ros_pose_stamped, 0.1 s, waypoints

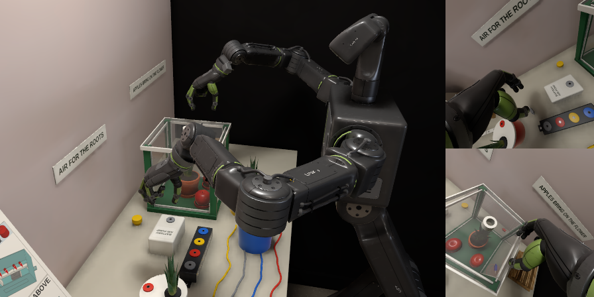R 521 -257 330, 1 -2 -100, 99 13 1, 57, tips 15 11 125, 24 82 125, 6 83 125, -10 40 66, -21 39 60. L 511 217 243, -3 -8 -100, -100 -8 3, 43, tips 15 -19 124, 24 -77 125, 6 -77 125, -10 -40 66, -21 -39 59. Base. Camera 194 1058 835, 17 -88 -44, -98 -20 2
right_pose: {position: {x: 0.5214, y: -0.2570, z: 0.3305}, orientation: {x: 0.661, y: 0.750, z: -0.004, w: 0.011}}
right_gripper: {position: 0.0568}
right_thumb: {thumb_x: 0.0146, thumb_y: 0.0107, thumb_z: 0.1247}
right_index: {index_x: 0.0240, index_y: 0.0824, index_z: 0.1255}
right_middle: {middle_x: 0.0064, middle_y: 0.0825, middle_z: 0.1254}
right_ring: {ring_x: -0.0100, ring_y: 0.0403, ring_z: 0.0662}
right_little: {little_x: -0.0211, little_y: 0.0388, little_z: 0.0597}
left_pose: {position: {x: 0.5111, y: 0.2168, z: 0.2428}, orientation: {x: 0.734, y: -0.678, z: 0.017, w: 0.038}}
left_gripper: {position: 0.0433}
left_thumb: {thumb_x: 0.0152, thumb_y: -0.0187, thumb_z: 0.1240}
left_index: {index_x: 0.0237, index_y: -0.0771, index_z: 0.1252}
left_middle: {middle_x: 0.0061, middle_y: -0.0768, middle_z: 0.1252}
left_ring: {ring_x: -0.0099, ring_y: -0.0400, ring_z: 0.0657}
left_little: {little_x: -0.0210, little_y: -0.0388, little_z: 0.0588}
base: {forward: 0.0000, left: 0.0000, turn_left: 0.000}

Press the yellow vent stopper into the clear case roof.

right_pose: {position: {x: 0.5103, y: -0.3054, z: 0.3334}, orientation: {x: 0.649, y: 0.761, z: 0.003, w: 0.004}}
right_thumb: {thumb_x: 0.0147, thumb_y: 0.0106, thumb_z: 0.1248}
right_index: {index_x: 0.0240, index_y: 0.0832, index_z: 0.1254}
right_middle: {middle_x: 0.0064, middle_y: 0.0823, middle_z: 0.1254}
right_ring: {ring_x: -0.0101, ring_y: 0.0402, ring_z: 0.0657}
right_little: {little_x: -0.0208, little_y: 0.0387, little_z: 0.0597}
left_pose: {position: {x: 0.5530, y: 0.1705, z: 0.1970}, orientation: {x: 0.691, y: -0.721, z: 0.024, w: 0.053}}
left_gripper: {position: 0.0470}
left_thumb: {thumb_x: 0.0152, thumb_y: -0.0160, thumb_z: 0.1241}
left_index: {index_x: 0.0237, index_y: -0.0774, index_z: 0.1254}
left_middle: {middle_x: 0.0061, middle_y: -0.0776, middle_z: 0.1254}
left_ring: {ring_x: -0.0100, ring_y: -0.0402, ring_z: 0.0656}
left_little: {little_x: -0.0207, little_y: -0.0386, little_z: 0.0591}
base: {forward: 0.0000, left: 0.0001, turn_left: 0.000}
